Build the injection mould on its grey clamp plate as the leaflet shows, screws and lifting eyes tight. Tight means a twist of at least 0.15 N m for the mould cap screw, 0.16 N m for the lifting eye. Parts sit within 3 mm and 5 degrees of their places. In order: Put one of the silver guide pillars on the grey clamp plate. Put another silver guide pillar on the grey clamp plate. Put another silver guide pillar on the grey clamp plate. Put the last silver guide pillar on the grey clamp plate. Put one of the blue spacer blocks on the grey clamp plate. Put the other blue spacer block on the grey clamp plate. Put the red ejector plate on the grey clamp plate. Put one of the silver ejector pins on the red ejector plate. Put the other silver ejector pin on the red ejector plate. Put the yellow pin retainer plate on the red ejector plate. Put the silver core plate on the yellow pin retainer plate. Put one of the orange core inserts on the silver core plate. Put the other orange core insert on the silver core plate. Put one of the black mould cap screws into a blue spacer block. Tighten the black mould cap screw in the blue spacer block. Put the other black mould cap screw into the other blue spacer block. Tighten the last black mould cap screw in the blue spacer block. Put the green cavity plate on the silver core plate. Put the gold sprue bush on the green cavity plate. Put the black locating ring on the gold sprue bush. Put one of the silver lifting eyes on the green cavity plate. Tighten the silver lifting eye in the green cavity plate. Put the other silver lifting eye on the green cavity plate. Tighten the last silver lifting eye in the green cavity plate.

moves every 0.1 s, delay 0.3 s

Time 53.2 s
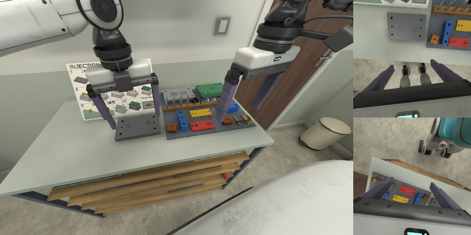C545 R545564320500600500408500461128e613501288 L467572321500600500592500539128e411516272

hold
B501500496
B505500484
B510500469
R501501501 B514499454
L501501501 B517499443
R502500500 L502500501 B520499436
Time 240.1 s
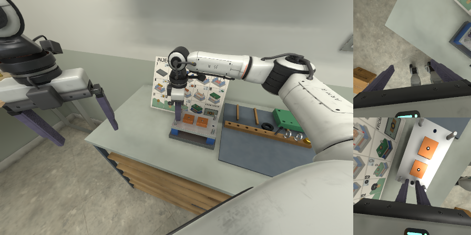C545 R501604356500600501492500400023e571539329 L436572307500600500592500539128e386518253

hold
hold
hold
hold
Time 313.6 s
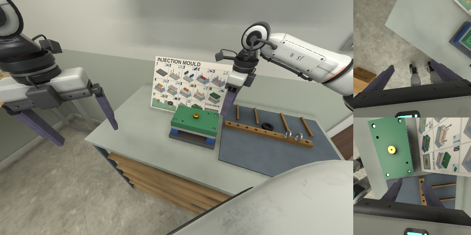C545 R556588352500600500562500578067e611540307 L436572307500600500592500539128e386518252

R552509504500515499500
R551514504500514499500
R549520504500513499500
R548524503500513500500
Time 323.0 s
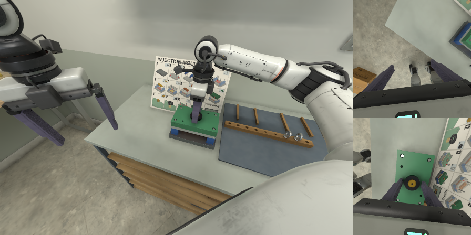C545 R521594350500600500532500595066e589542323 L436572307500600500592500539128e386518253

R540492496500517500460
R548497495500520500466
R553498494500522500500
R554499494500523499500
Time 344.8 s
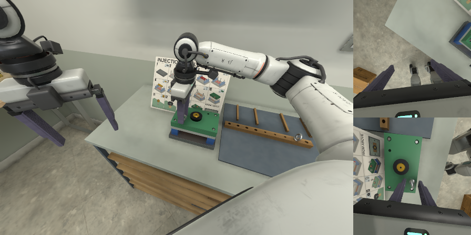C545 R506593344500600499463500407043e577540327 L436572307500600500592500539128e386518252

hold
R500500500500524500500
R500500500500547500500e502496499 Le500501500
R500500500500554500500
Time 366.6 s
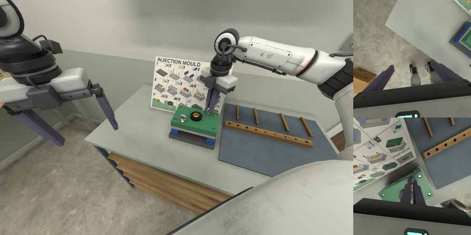C545 R536592355500600500547500412007e600535316 L436572307500600500592500539128e386518252

R500500500500512500500
hold
hold
hold
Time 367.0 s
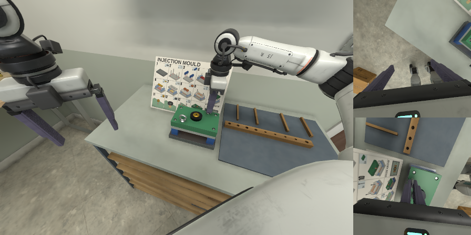C545 R536592355500600500479500402007e600535316 L436572307500600500592500539128e386518252

R500500500500496500500
R500500500500477500500
R500500500500456500500e501497499
R500500500500447500500
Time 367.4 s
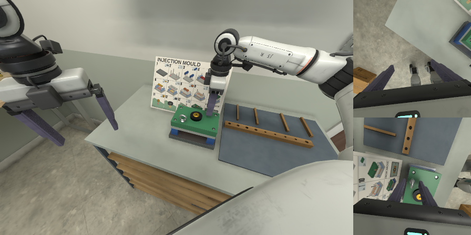C545 R536592355500600500475500403046e600535316 L436572307500600500592500539128e386518252

R500500500500446500500
R500500500500445500500
R500500500500445500500
R500500500500445500500
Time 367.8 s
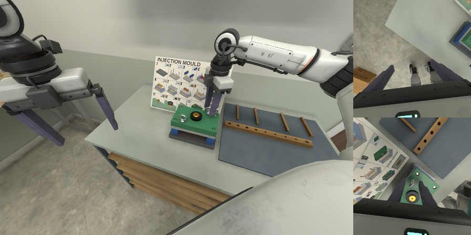C545 R536592355500600500529500404046e600534316 L436572307500600500592500539128e386518252

R500500500500446500500
R500500500501446500500e500499500
R500500500501445500500
R500500500500445500500
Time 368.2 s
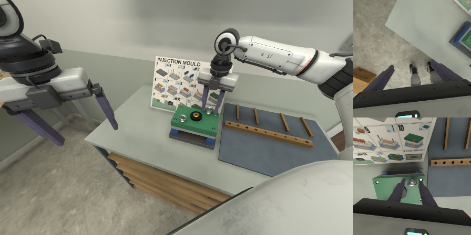C545 R536592355500600500591500458046e600535317 L436572307500600500592500539128e386518252

R500501500500446500500
R500500501500446500500
R500500500500445499500e500499500
R500500500500445499500
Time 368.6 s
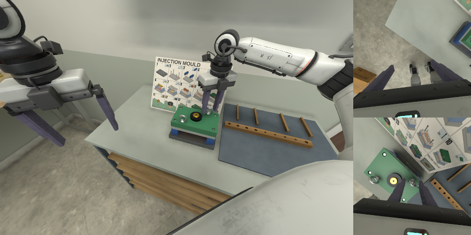C545 R536592355500600500592500539046e600536317 L436572307500600500592500539128e386518253

R500500500500445500500
R500500500500446500500
R500500500500446500500
R500500500500445500500e501498499
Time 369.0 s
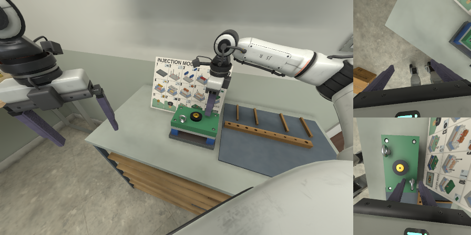C545 R536592355500600501533499594046e599536317 L436572307500600500592500539128e386518252

R500500500500445500500
R500500500500446499500
R500500500500446499500
R500500500500445500500
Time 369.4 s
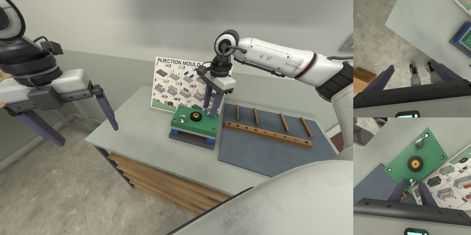C545 R536592355500600501453499588046e600536316 L436572307500600500592500539128e386518252

R500500500500445500500
R500500500500446500500e501498499
R500500500500446499500
R500500500500445499500
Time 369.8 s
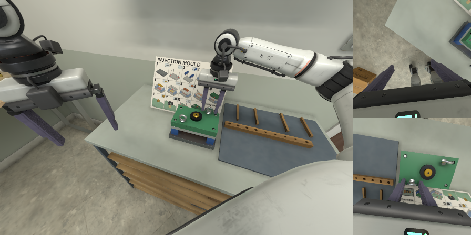C545 R536592355500600501406500534046e600537317 L436572307500600500592500539128e386518252

R500500500500449500460
R500500500500469500460
R500500500500489500460
hold
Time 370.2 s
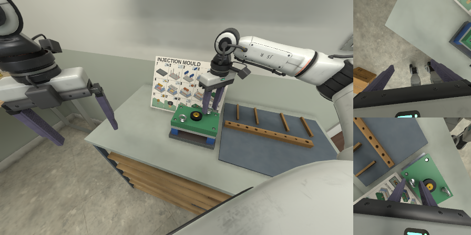C545 R536592355500600500417500445046e600536317 L436572307500600500592500539128e386518252

R500500500500500500472
hold
hold
hold
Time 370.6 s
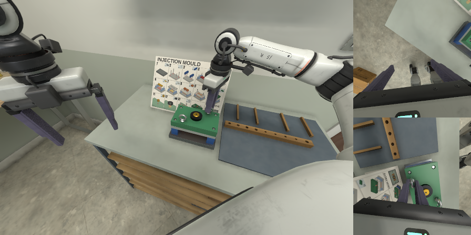C545 R536592355500600500436500423007e600537317 L436572307500600500592500539128e386518252

R500500500500523500500
R500500500500546500500
R500500500500554500500e500497500
R500500500500555500500
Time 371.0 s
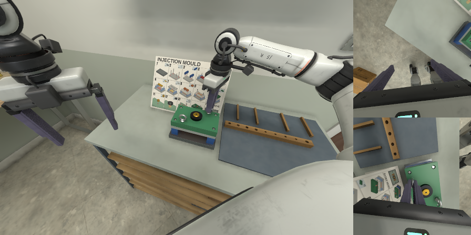C545 R536592355500600500435500424007e600537317 L436572307500600500592500539128e386518252

R500500499500555501500
R500500499500555501500
R500500499500554500500
R500500500500554500500e501497499
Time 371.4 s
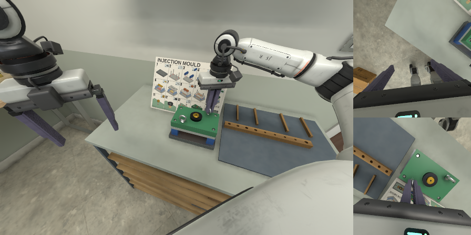C545 R536593355500600501400500500007e599537317 L436573307500600500592500539128e386518253

R500500500500555501500
R500500500500555501500
R499500500500555500500
R499500500500555501500
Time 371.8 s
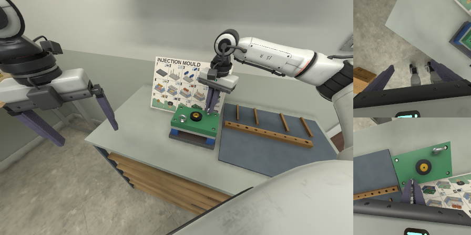C545 R536592355500600501432500574007e600536317 L436572307500600500592500539128e386518252

R499500500500555501500
R499500500500554500500e501496499
R499500500501554501500
R499500500501555501500
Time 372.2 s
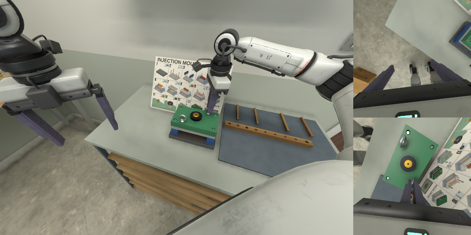C545 R536592355501600500509500600007e599536317 L436572307500600500592500539128e386518252

R499500500500555501500
R499500501500555501500
R500500501501555500500
R500500501501555500500e501496499
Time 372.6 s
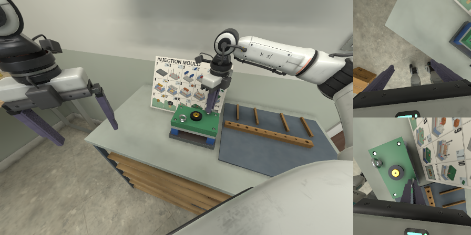C545 R536592355500600500580500560007e599535317 L436572307500600500592500539128e386518252

R500500501500555501500
R500500501501554500500
R500500501501554500500
R500500501500555500500
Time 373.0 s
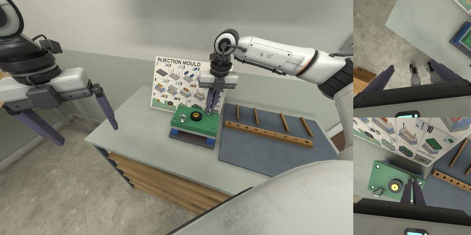C545 R536592355500600500598500481007e600535317 L436572307500600500592500539128e386518253

R500500501500555500500
R500500501500555500500
R500500500500555500500e501496499
R501500500500551500539
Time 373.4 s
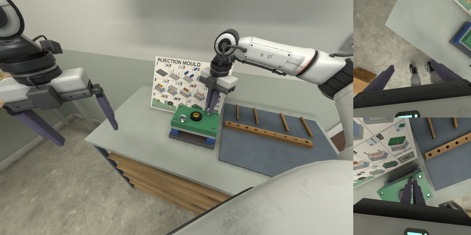C545 R536592355500600500552500415007e600535317 L436572307500600500592500539128e386518253

R501500500500531500500
R501500500500511500500
hold
hold
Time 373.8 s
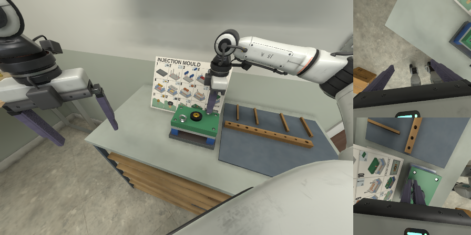C545 R536592355500600500479500402007e600534316 L436572307500600500592500539128e386518252

hold
R499500500500496500500
R499500500500477500500
R500501500500456500500
